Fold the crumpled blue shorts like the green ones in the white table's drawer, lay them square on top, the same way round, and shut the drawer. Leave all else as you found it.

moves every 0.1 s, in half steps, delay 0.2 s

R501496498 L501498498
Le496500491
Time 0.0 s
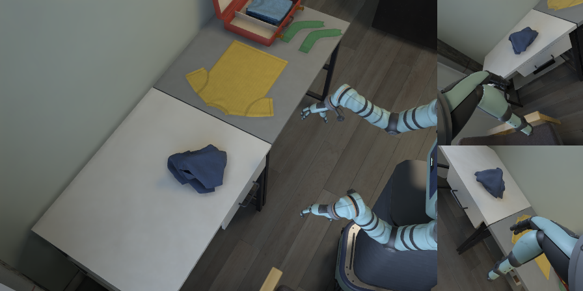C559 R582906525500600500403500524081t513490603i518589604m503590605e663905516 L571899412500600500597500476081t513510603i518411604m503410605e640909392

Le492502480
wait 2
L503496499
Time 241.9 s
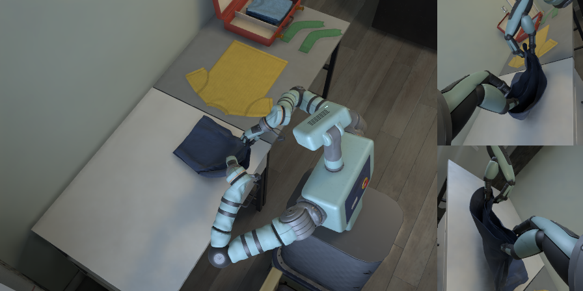C559 R510903495481598496404480483000t515535603i518548605m502546605e566906556 L493903467494598519529520406000t514465603i517452606m503453604e482902377

hold
hold
L503496499
hold
hold
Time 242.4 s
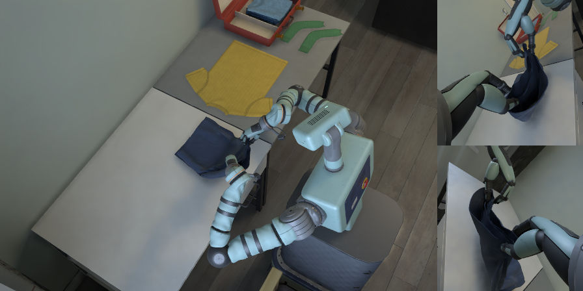C559 R510901494480598496404479482000t516535603i518548605m504546605e565905556 L493901467494598519528520406000t514465603i517452606m503453604e482902377

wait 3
R503488499 L503488499
R502478496 L501478498e496496507
R502466496 L501468498
R502458496 L502460496502502501500
R502456496499498502500 L500456496
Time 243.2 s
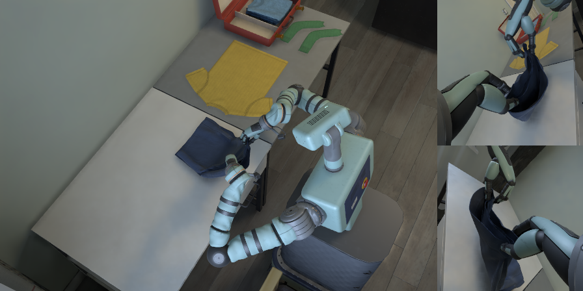C559 R510900494480598496404480482000t516535603i518548605m504546605e565903557 L493899467494598519528520406000t514465603i517452606m503453604e482900377

R499458497499500502500 L497458496
R495468502500506500500e489478494 L495468502500494500500
R487480507499510497500 L489480508498488499500
R479492514499512497500 L479492514498488499500
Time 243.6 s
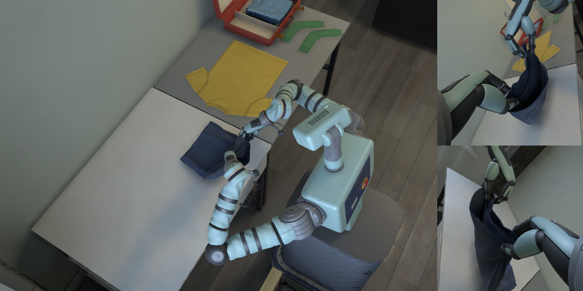C559 R509890494479598496404479483000t516535603i518548605m504546605e562893556 L492890466494598520528521406000t514465603i517452606m503453604e480892378

R472502519501512498500 L472502519497488501500
R469508520501512498500 L468508522497488501500e493512526
R469510520500510500500 L471510521498490499500
R472514519500508500500 L472514519500492500500
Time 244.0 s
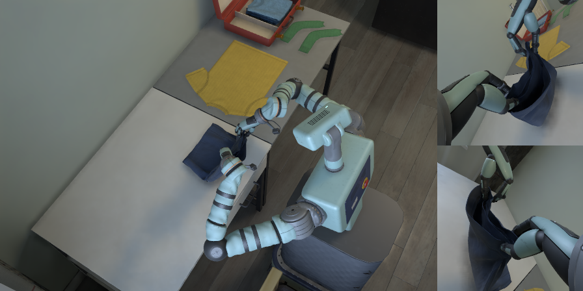C559 R503890497482598498402481492000t516535603i518548605m504546605e561892555 L486890469493598517537519409000t514465603i517452606m503453604e479891382

R474514518500508500500 L474514518499492502500
R479512514500506500500 L481512515499494502500
R486508509502504501500e496520491 L487508511
R495504504 L493504505500498500500
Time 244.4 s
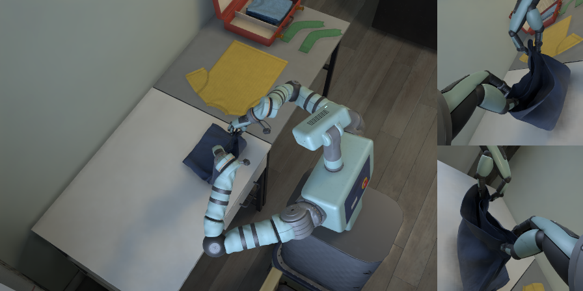C559 R496894501482598499402482498000t516535603i518548605m504546605e560896554 L480894474493598516543517411000t514465603i517452606m503453604e478894385

hold
hold
hold
hold
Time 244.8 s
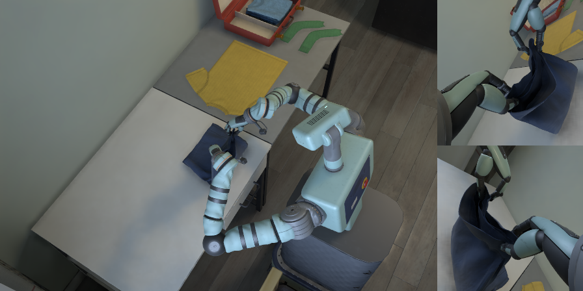C559 R495895502482598500402482499000t516535603i518548605m504546605e560897554 L478895475493598516544517412000t514465603i517452606m503453604e478895386

hold
hold
R504496500
hold
L504496500
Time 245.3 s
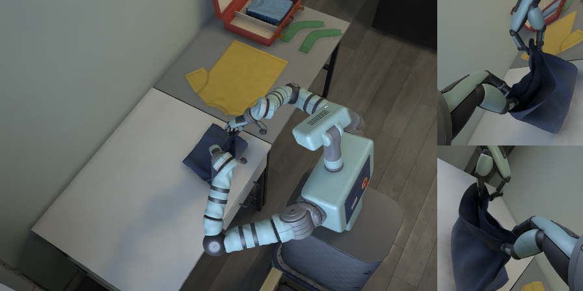C559 R495895502482598500402482499000t516535603i518548605m504546605e560897554 L478895475492598516544518412000t514465603i517452606m503453604e478895386

hold
R503496499
R502496501 L502496501
R494498506500502500500 L493498505500498500500
R485502515499504497500 L483502511500496500500
R473508522499508497500 L472508519497492501500
R464512529500510500500 L464512526497490501500e498518533
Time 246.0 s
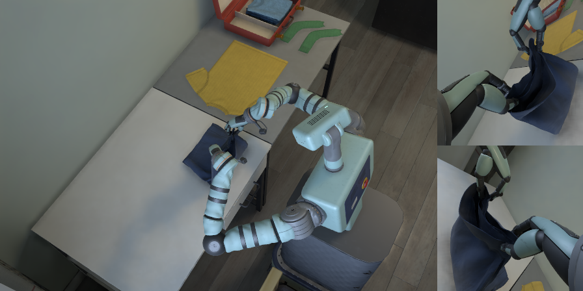C559 R494895503482598500402482500000t516535603i518548605m504546605e560897554 L477895475492598516544517412000t514465603i517452606m503453604e478895386

R462514532500510500500 L461514527500490500500
R463514530500510500500 L461516527500490500500
R463516528501510498500 L461518527499490502500
R463518528501510498500 L462518525499490502500
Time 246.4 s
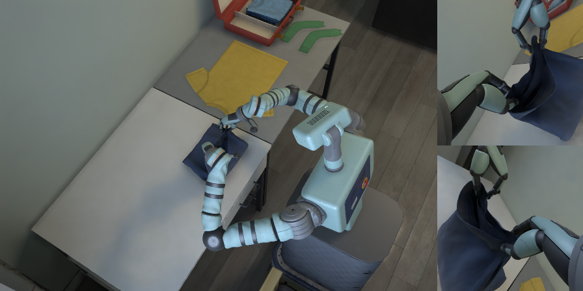C559 R486898509484599500401484506000t516535603i518548605m504546605e559899552 L469898480492599514550516415000t514465603i517452606m503453604e478898392

R463522528502510501500e491520484 L462520525500490500500
R464524526502508501500 L464524524500492500500
R466526525500508500500 L464526524499492502500
R466526525500508500500 L464526524499492502500
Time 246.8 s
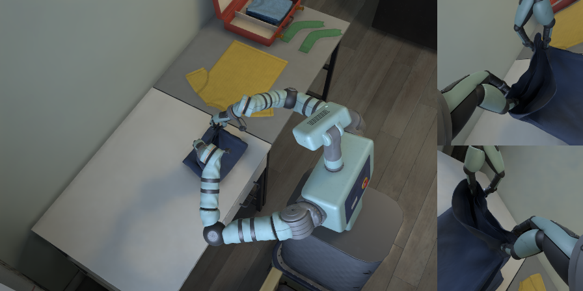C559 R476904515486599502402486514000t515535603i518548605m504546605e557902548 L459904487492599513557515419000t514465603i517452606m503453604e478902399

R467528523502506501500 L465528522500492500500
R467530523502506501500 L466530521500494500500
R467532523500508500500 L466532521499494502500
R468532522500508500500 L466532521499492502500
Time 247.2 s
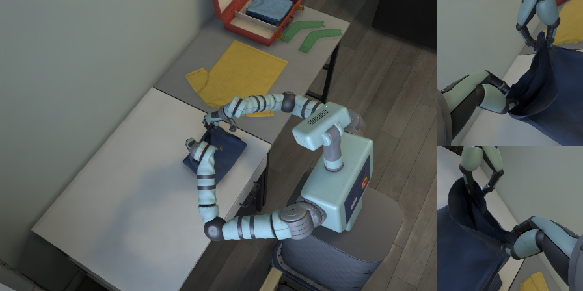C559 R468911521487599503403486519000t515535603i518548605m504546605e555904546 L451911492492599511561514422000t514465603i517452606m503453604e479905404

R470530522501506503500 L466532521500492500500
R470530522501506503500 L469532520
R468532522 L469534520501496503500
R468534522502504501500 L467534519501494503500
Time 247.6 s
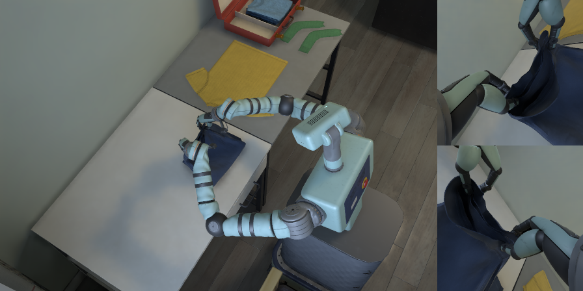C559 R461919526487599503404487524000t515535603i518548605m504546605e553905543 L443919497492599510565513425000t514465603i517452606m503453604e480907410

R471534521502504501500 L468534517
R472534519500504500500 L470534518499496502500
R474536518500506500500 L473536517499494502500
R476538519501506503500 L474538515
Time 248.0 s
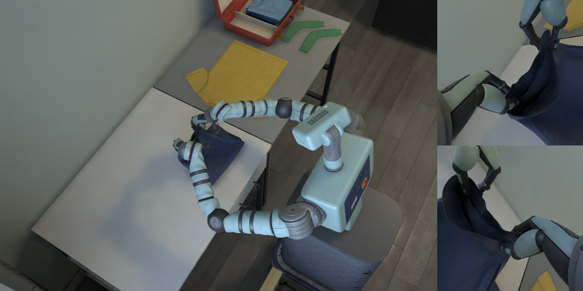C559 R454926530487599503404487526000t515535603i518548605m504546605e552905540 L436926501491599510566513426000t513465603i517452606m503453604e481909414

R478540516 L476542515502496501500
R482542513 L478544511
R484546512502502501500 L482546508
R488546510 L487544507
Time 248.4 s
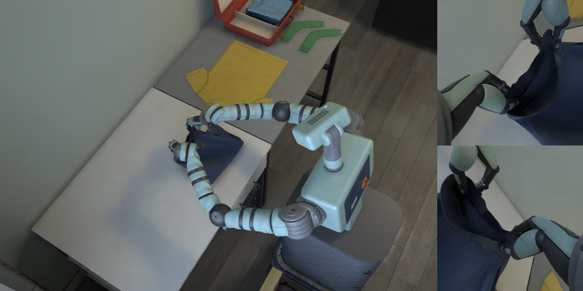C559 R447937534487599503405487529000t515535603i518548605m504546605e548905534 L429937506491599510569513429000t513465603i517452606m503453604e483911420

R494536506 L491536504
R500524504 L495526502
R502510501 L498512499
R504500502
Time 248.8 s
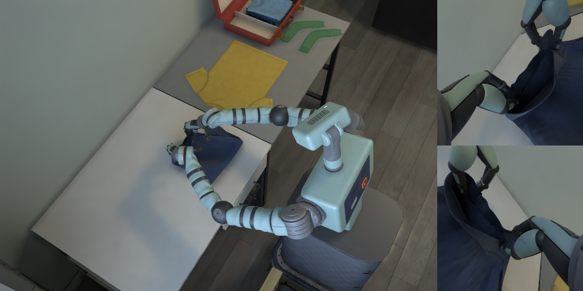C559 R444946536487599504406487530000t515535603i518548605m504546605e546906530 L427946507491599510569513429000t513465603i517452606m503453604e485913423

hold
hold
hold
hold
hold
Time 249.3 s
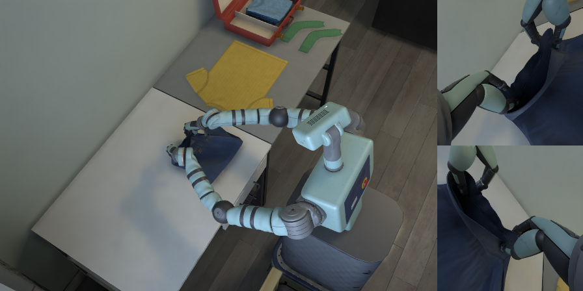C559 R444948536487599504406487530000t515535603i518548605m505546605e546906529 L426948507490599510569514429000t514465603i517452606m504453605e485913423

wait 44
Rt502526486i498480490m500490495 Lt503474486i499521490m501509496
Rt500515493i499488495m499496497 Lt501485494i500512495m500504498
Rt498499500i499499499m499502500 Lt500501500i500501499m500498500
R505496498t497493501i499504500m499505500 Lt499508501i500496500m500495500
Rt497492501i499504500m500505500 Lt498509501m500495500
Rt497493501 Lt498508501i500496500
Rt498495501m500501500 Lt499503501i500499500m500499501
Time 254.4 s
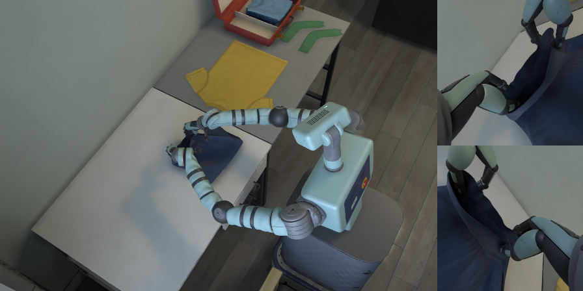C559 R444948536487599504406487530008t514530604i518551605m503550605e546906529 L426948507490599510569514429007t514469604i518450605m504450605e485913423

Rt499497500
R504496500499500502500t500496500i500504500m500504500 L503496499502500501500t500504500i500496500m500496500
R502496501500500504500t501493500i500509500m500509500 L499496502503498504500t500508500i500491500m500491500
R499496502502500505500m500508500 L496494503504498505500
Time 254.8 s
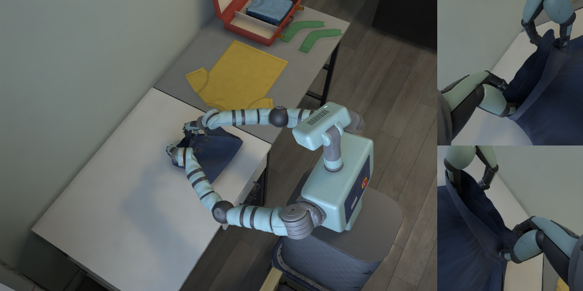C559 R444948536487599504406486530017t512524605i518553605m503553605e546906529 L426948507490599510569514429015t512475605i518447605m504447606e485913423

R498494504502500508500 L498494504506500506500m500495500
R500494504502500508500 L496496503506500506500
R501496503503500506500 L496496503504500505500
R499496502503500506500 L496496503504500505500
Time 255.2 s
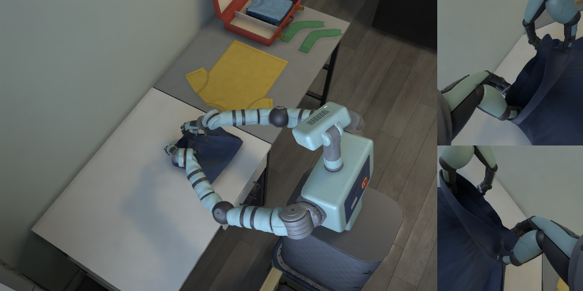C559 R442948537482598505407481530030t513518605i518561605m503561605e547906530 L424947508486598514569520430030t512482605i518439606m504439606e485914423

R499494502501500507500 L497496501506500506500
R501494503501500507500 L499496502504500505500
hold
L503496499
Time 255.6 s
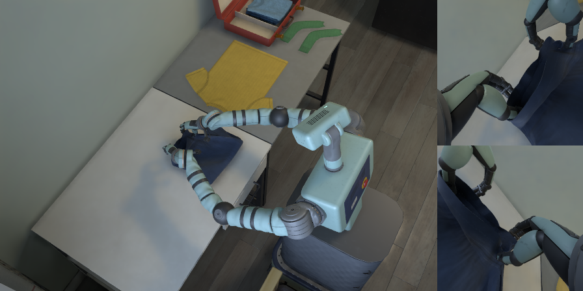C559 R441948538477597507408476530031t513518605i518561605m503561605e547907530 L423947509483597517568524431031t512482605i518439606m504439606e486915423

hold
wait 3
L505496498
hold
hold
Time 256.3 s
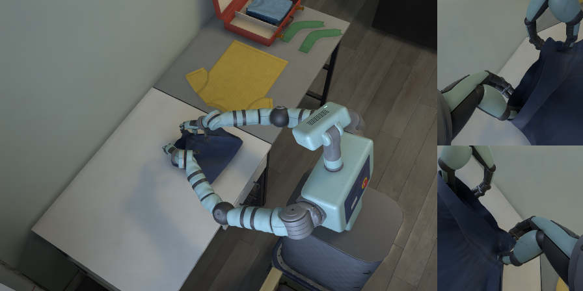C559 R441948538477597507408476530031t513518605i518561605m503561605e547907530 L423947509483597517568524431031t512482605i518439606m504439606e486915422

R502496501501500503500 L499494502503500504500
R495494504502500508500 L493494505506500506500
R491494509505500512500 L486494509509500509500
R487492511506500514500 L483492511511500513500
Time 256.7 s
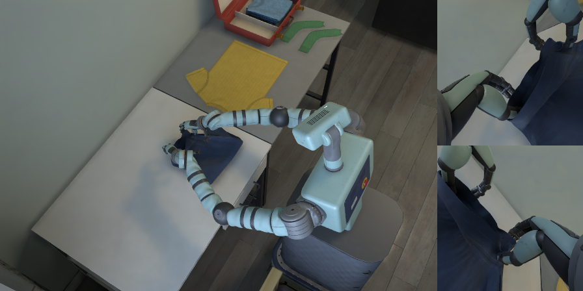C559 R440947538474596508408473529031t513518605i518561605m503561605e547907530 L422947510481596519568527432031t512482605i518439606m504439606e486915423

R487490511507498517500 L485490510513500514500
R488488510506498519500 L488488510514500512500
R494484506503500515500 L493484505512500511500
R500478504503500511500 L496478503509500509500
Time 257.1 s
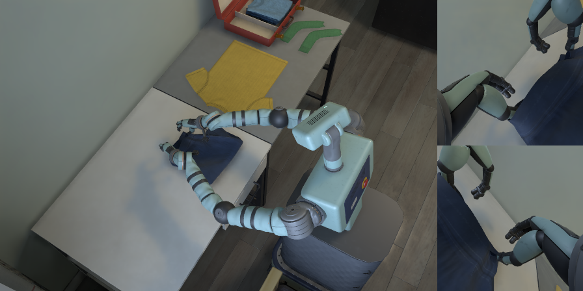C559 R435946541462592512412461527031t513518605i518561605m503561605e546907529 L417946513472592528565539435031t512482605i518439606m504439606e486916424

R501472503502500508500 L499474502506500506500
R502468501502500505500 L499468502503500504500
R504468500 L502466501501500503500
R505468498501500503500 L503466499502500501500
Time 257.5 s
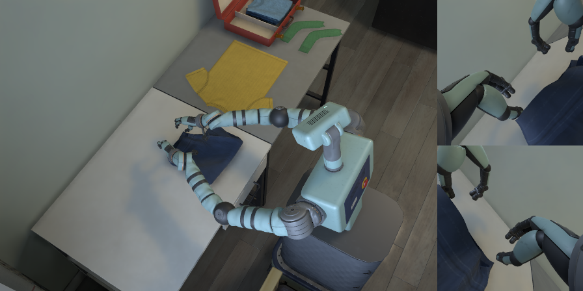C559 R434942542457589513415455526031t513518605i518561605m503561605e547907530 L416942513468589532563545437031t512482605i518439606m504439606e486916423

R505466498 L503468499502500501500
R504468500 L504468500
R504472500501500503500 L504474500
R505480498 L503480499502500501500
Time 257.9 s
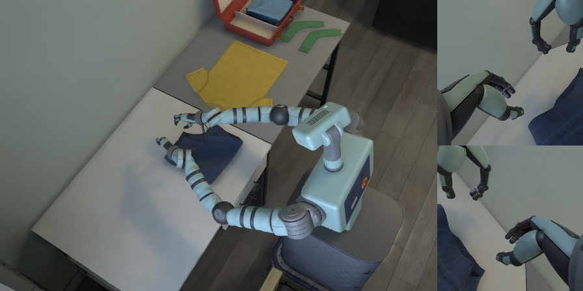C559 R433934542456589514415454526031t513518605i518561605m503561605e547905532 L416934514467589533562546437031t512482605i518439606m504439606e485913423

R505488498
L504494497
hold
hold
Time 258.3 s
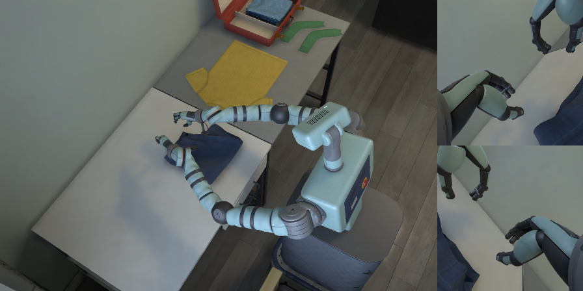C559 R433932542455588514416453526031t513518605i518561605m503561605e547905533 L416932514467588534562547437031t512482605i518439606m504439606e485913422

hold
B495500500
B485500500
B474500500
L512486495 B465500500
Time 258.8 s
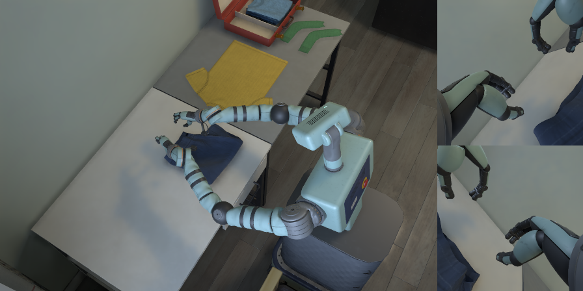C559 R434933542455588514416453526031t513518605i518561605m503561605e550905532 L416933513467588533562547437031t512482605i518439606m504439606e487913420

B456500500
B449500500
B443500500
B438500500
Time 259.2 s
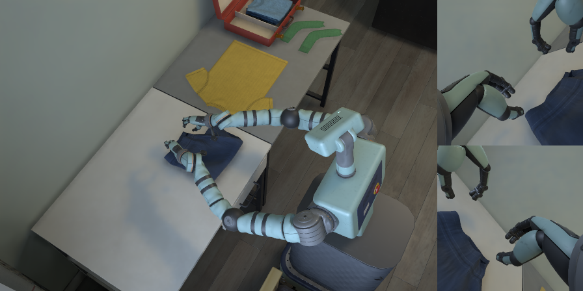C559 R449932533455588514416453526031t513518605i518561605m503561605e566905522 L431932504467588534562547437031t512482605i518439606m504439606e503913411

B435500500
B434500500
B434500500
B437500500
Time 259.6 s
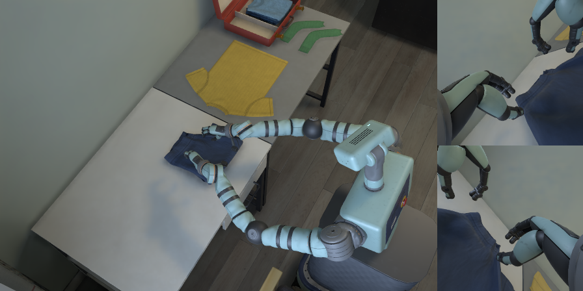C559 R473932518455588514416453526031t513518605i518561605m503561605e590905507 L455932489467588534562547437031t512482605i518439606m504439606e527913396

B440500500
B446500500
B453500500
B461500500
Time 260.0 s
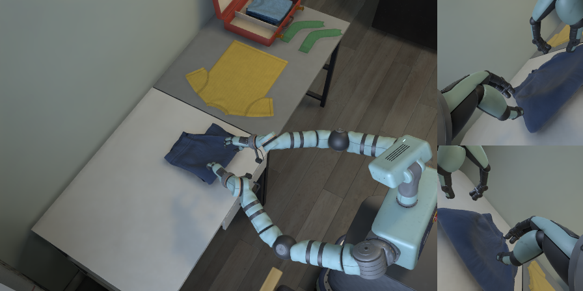C559 R494932505455588514416453526031t513518605i518561605m503561605e607905496 L476932477467588534562547437031t512482605i518439606m504439606e545913386

B470500500
B480500500
B491500500
hold
